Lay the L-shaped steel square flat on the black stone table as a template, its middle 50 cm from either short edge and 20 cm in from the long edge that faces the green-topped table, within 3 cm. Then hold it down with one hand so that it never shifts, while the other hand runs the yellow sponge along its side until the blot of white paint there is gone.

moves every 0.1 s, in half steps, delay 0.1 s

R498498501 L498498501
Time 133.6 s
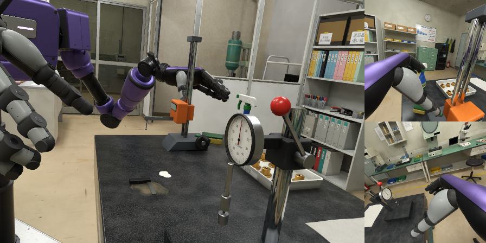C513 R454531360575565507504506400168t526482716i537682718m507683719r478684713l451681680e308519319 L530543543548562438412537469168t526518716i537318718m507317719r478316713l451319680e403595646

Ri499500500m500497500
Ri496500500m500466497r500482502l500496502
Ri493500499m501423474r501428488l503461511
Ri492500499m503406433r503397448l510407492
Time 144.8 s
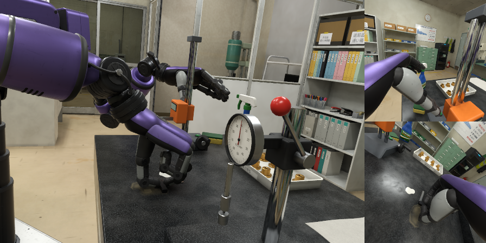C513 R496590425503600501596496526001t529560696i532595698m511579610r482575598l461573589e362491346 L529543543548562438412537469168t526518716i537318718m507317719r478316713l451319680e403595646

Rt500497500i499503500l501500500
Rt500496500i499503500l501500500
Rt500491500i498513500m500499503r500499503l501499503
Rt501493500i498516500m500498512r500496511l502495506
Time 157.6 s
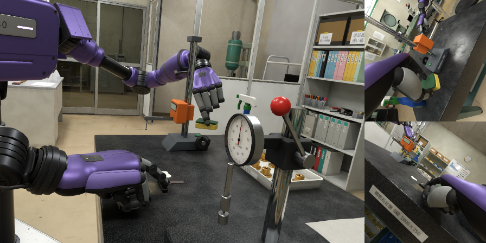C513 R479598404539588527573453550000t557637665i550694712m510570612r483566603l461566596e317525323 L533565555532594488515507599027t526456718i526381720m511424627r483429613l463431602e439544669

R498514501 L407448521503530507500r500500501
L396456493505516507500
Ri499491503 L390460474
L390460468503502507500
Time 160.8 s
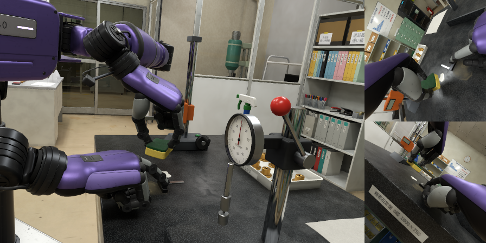C513 R479598404539588528573452549000t557637665i550692712m510570612r483566603l461566596e316525323 L490568455505594533400504502027t526455718i526381720m511424627r483429614l463431603e471501555

L528556468493470494500e473486433
L516552482493486494500e484488463
L507540495e495492489
Ri498486505 L500522500493502494500e499500498
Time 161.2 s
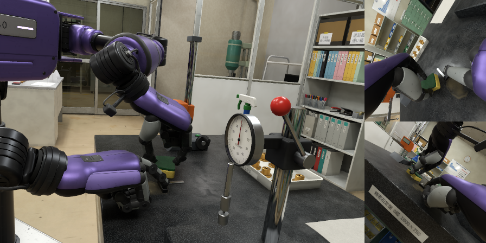C513 R479598404539588528573452549000t557637665i551693712m510570612r483566603l461566596e317525323 L495580449499594534402505482027t526455718i526381720m511424627r483429614l463431603e465496540

hold
hold
hold
hold
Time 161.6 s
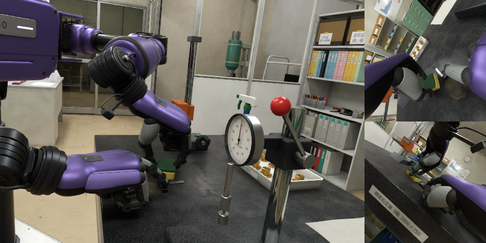C513 R479598404539588528573452549000t557637665i550693712m510570612r483566603l461566596e317525323 L495582449501595532402507483027t526455718i526381720m511424627r483429614l463431603e466494541

hold
hold
L485502496e490496478
L472502491e486476473
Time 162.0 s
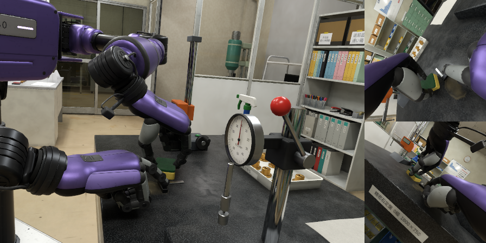C513 R479598404539588528573452549000t557637665i550693712m510570612r483566603l461566596e317525323 L495582449501595531402507483027t526455718i526381720m511424627r483429614l463431603e466494541

L464500487e482472464
L467498488e482476464
L485502496e489492479
L506500504
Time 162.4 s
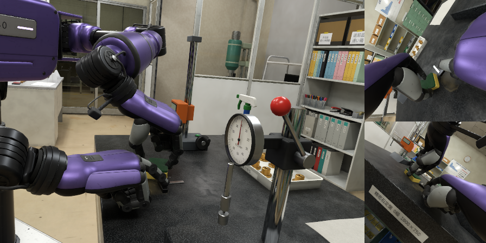C513 R479598404539588528573452549000t557637665i550693712m510570612r483566603l461566596e317525323 L488582447502595531402508483027t526455718i526380720m511424627r483429614l463431603e464486537

R498516501 L521498508
L530502513
L539500514
L542500516
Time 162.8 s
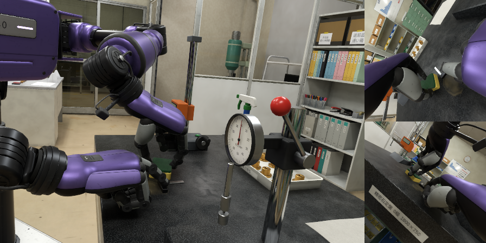C513 R479598404539588528573452549000t557637665i550692712m510570612r483566603l461566596e317525323 L493582449501595532402507483027t526456718i526381720m511424627r483429614l463431603e464485538

Ri498486504 L540500515
R496516500 L532502514
L525500511
L514500507
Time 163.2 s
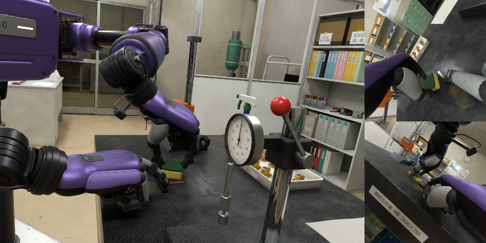C513 R479598404539588528573452549000t557637665i550692712m510570612r483566603l461566596e317525323 L501582452500595532402506483027t526456718i526381720m511424627r483429614l463431603e466486542

L501500502
Ri499486504 L488502497e491508480
L475502493
L467500488
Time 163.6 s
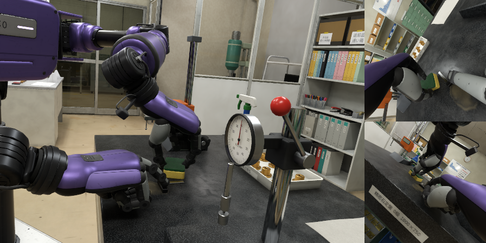C513 R479597404539588527573452550000t557637665i550692712m510570612r483566603l461566596e317525323 L501582452501595531402507483027t526455718i526380720m511424627r483429614l463431603e466485543

R496516500 L459500485
L456500484
Ri499487505 L457502486
L460502489
